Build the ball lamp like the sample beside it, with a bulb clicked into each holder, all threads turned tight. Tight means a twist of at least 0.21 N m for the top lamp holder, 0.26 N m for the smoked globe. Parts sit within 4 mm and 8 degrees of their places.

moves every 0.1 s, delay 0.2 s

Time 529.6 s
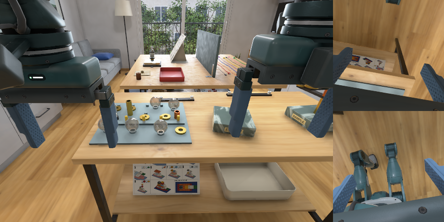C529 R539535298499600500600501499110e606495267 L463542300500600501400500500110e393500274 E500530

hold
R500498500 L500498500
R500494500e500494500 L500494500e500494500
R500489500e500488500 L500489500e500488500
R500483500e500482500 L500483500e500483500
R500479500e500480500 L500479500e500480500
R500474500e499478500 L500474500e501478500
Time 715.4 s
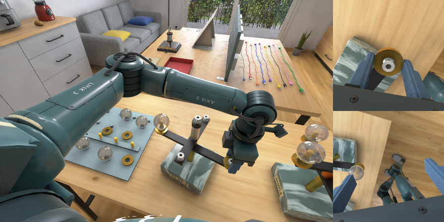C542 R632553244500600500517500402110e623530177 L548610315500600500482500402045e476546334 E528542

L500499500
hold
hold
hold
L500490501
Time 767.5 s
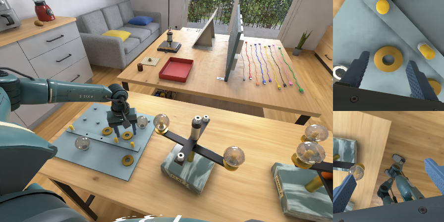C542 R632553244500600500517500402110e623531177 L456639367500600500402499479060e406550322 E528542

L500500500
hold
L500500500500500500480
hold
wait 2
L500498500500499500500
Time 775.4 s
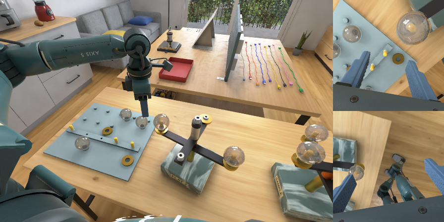C542 R632553244500600500517500402110e623531177 L479591354501600501514500401058e410538327 E528542

L457539502500514501500
L459539503500514501500
L462537503500513500500
L469531503500511500500
L478524502500508500500
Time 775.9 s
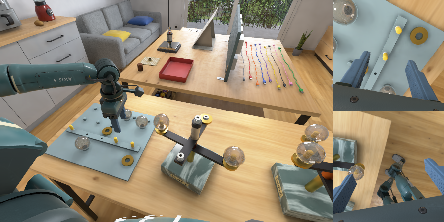C542 R632553244500600500517500402110e623531177 L455612356500600500488500401058e395542314 E528542

L489513501500504500500
L497504501
hold
hold
L500509499500500500471
L500519499
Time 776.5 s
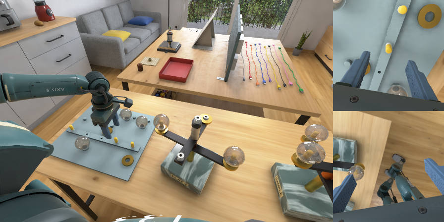C542 R632553244500600500517500402110e623531177 L447621357500600500478500402058e392543310 E528542

L500526500
L500529500e507503508
L500525500
L500518500
L500510499
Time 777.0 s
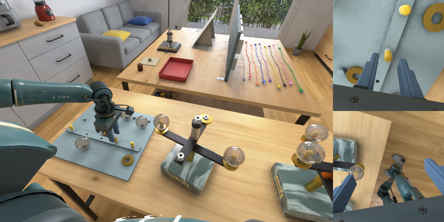C542 R632553244500600500517500402110e623530177 L447631357500600500478500402029e394545313 E528542

L500503500
hold
hold
L500500500500500500471
hold
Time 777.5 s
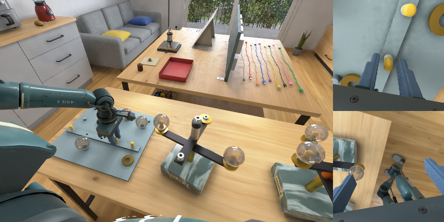C542 R632553244500600500517500402110e623531177 L447636357500600500478500402029e395546314 E528542

hold
hold
L500498500
L500489500
L503477501500498500500
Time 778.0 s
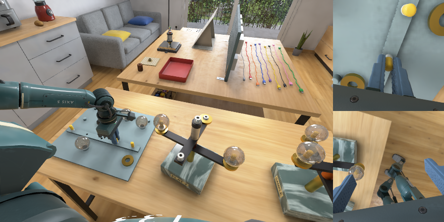C542 R632553244500600500517500402110e623531177 L447636357500600500478500402012e395546314 E528542

L514466505500493500500
L527459511500487500500
L537458514499484500500
L543459515499483501500
L546461514500483501500
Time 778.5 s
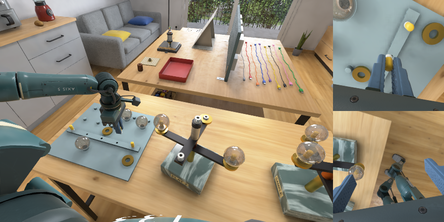C542 R632553244500600500517500402110e623531177 L455620360500600500492500400012e396544315 E528542

L549462512500483500500
L551464508500483500500e536490524
L553467505501483500500e540488523
L555471499501483500500e542488519
L557475493500483500500
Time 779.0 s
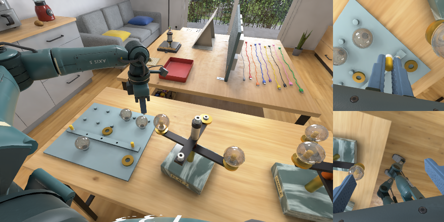C542 R632553244500600500517500402110e623531177 L481599365500600500524500403012e413541328 E528542

L557480486500483500500
L557485481500483500500
L555489477500483500500
L551492475500484499500
L541495477500487499500
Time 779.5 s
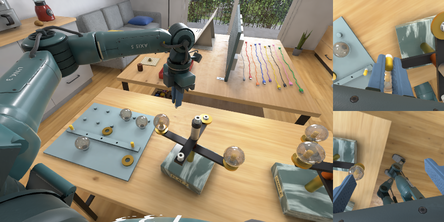C542 R632553244500600500517500402110e623530177 L512588359500600500553500415012e437536337 E528542

L530497482500490500500
L516498490
hold
hold
hold
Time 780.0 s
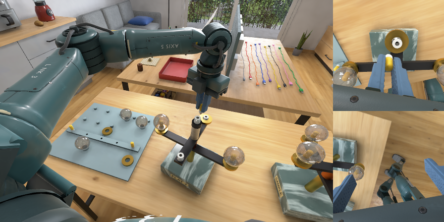C542 R632553244500600500517500402110e623530177 L528585349500600500567500426012e454534338 E528542

hold
hold
L508502502
L515505503
L514509502
L509510502
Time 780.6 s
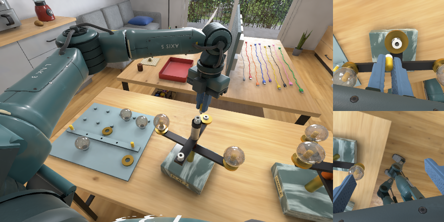C542 R632553244500600500517500402110e624531177 L530586350500600500567500426012e455535338 E528542

L504507501
hold
hold
hold
L500501500
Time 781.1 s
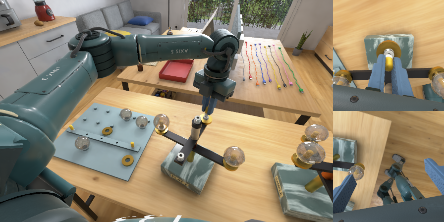C542 R632553244500600500517500402110e623531177 L534589350500600500567500426012e459536338 E528542

L500503500
L500505500
L500505500
L500505500
L500505500
hold
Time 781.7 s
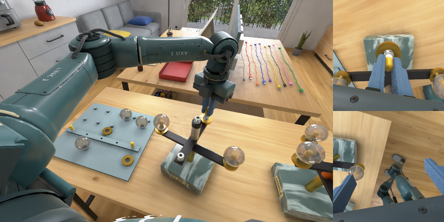C542 R632553244500600500517500402110e623531177 L534591350500600500567500426012e459537338 E528542

L500500500
hold
hold
hold
hold
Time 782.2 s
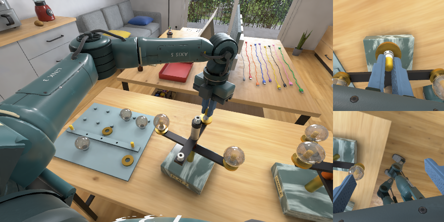C542 R632553244500600500517500402110e623531177 L534592350500600500567500426012e459537338 E528542

hold
L500504500
L500509500
L500513500
L499516500500499500500
L499517500
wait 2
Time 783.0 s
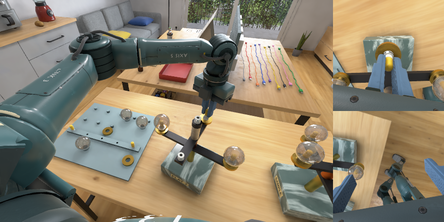C542 R632553244500600500517500402110e624531177 L534592351501600501568500426012e459538338 E528542

L500512500
L500507500
L500503500
L500499501
L500498501
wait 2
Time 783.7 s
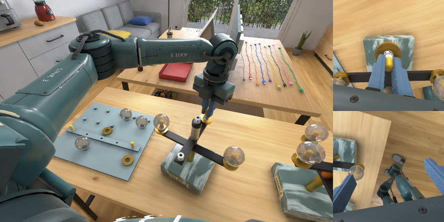C542 R632553244500600500517500402110e623530177 L534592350500600500568500426012e459538338 E528542

L500499500500500500517
hold
L500500500
hold
hold
hold
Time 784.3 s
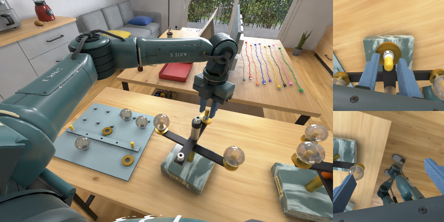C542 R632553244500600500517500402110e623530177 L534591350500600500568500427029e459537338 E528542

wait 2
L500491500500500500540
L498480500500500500540
L492472500500498500540
L481471500500494500500
L464476501500490500500
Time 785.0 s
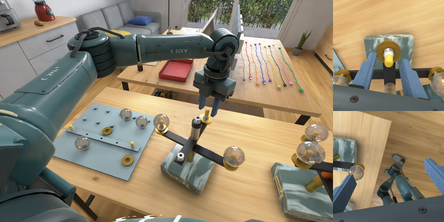C542 R632553244500600500517500402110e623531177 L534588350500600500568500426043e459536338 E528542

L448485500499488500500
L441494500499486500500
L439501500500486501500
L440508500500486501500
L441514499499486500500
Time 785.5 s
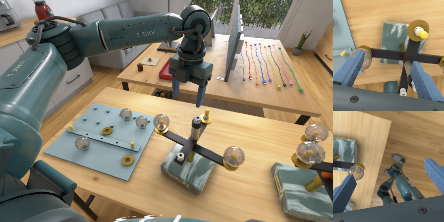C542 R632553244500600500517500402110e623531177 L513577351501600500580499440074e438532337 E528542

L442519499499486500500
L444523500500486501500
L446527500500486501500
L447528499500487500500
L448529499500487500500
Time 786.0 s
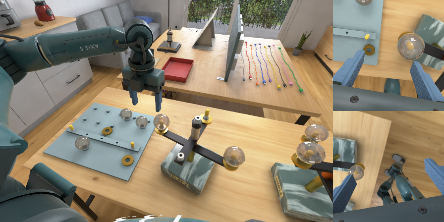C542 R632553244500600500517500402110e623531177 L481585351500600500593500463074e409537326 E528542

L448530500500486500500
L448530500499486500500
L447529500500486500500
L446527500500486501500
L446526500500486501500
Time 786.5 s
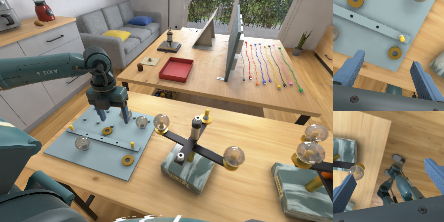C542 R632553244500600500517500402110e623531177 L452601351501600500599499488074e390540308 E528542

L447524501500487500500
L450522501500488500500e488498477
L459517501500490500500e492500483
L469512501500492500500e494500489
L483506500
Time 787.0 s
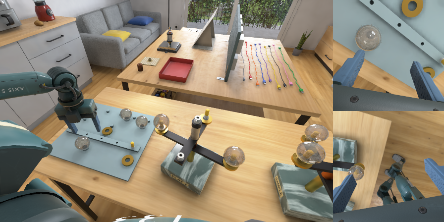C542 R632553244500600500517500402110e623530177 L423615351501600500599499514074e380538292 E528542

L495502500
L500500500500500501500
hold
hold
L499510500
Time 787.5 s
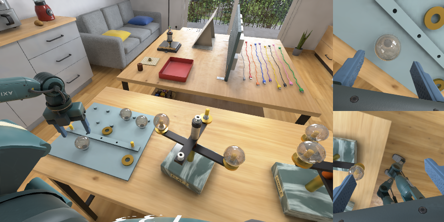C542 R632553244500600500517500402110e623530177 L415618351500600500598500521074e379538289 E528542

L499521500
L499529500
L500531501
L500527500
L500520500
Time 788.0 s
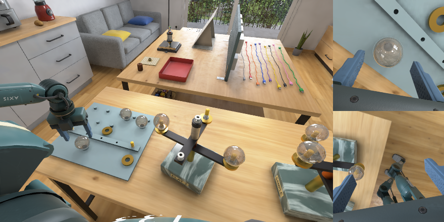C542 R632553244500600500517500402110e623530177 L414626351500600500598500521074e380538292 E528542

L500511500
hold
hold
hold
L500500500500500500478
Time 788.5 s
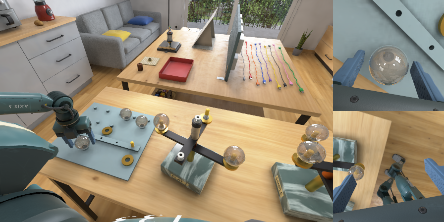C542 R632553244500600500517500402110e623530177 L414635351500600500598500520074e382540296 E528542

hold
hold
hold
hold
hold
L500494500500499500493
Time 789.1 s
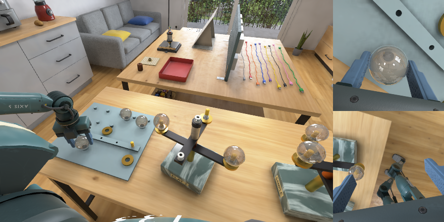C542 R632553244500600500517500402110e623530177 L414635351500600500598500520057e382540296 E528542

L501483500500499500504
L509471499500497500500
L524463498500494500500
L537461498500491500500
L546462497500490500500
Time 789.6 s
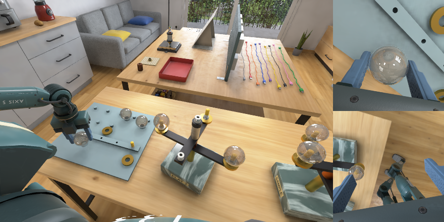C542 R632553244500600500517500402110e623530177 L417626351500600500597500524057e381538294 E528542

L551463498500490500500
L553465499499489500500
L553466501499489500500e518501531
Re499499499 L552466504500489500500e524497534
L552466506500489500500e528496536
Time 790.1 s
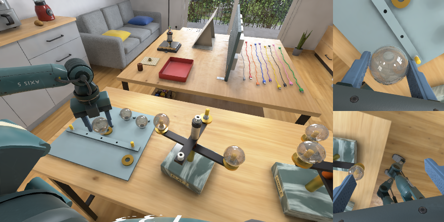C542 R632553244500600500517500402110e623530177 L443606350500600500591500542057e385539300 E528542

L552466507500489500500e533495537
L553467508500489500500e537492535
L553467509500489500500e541490534
L554468509500489500500e544489531
L556470507500489499500e549486528
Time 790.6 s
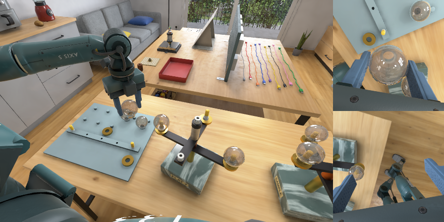C542 R632553244500600500517500402110e623530177 L472587353499600500580500560057e401537320 E528542

L557474504500489499500
L558478500500489500500
L559484495500490500500
L561490489501490500500
L559495483501489499500
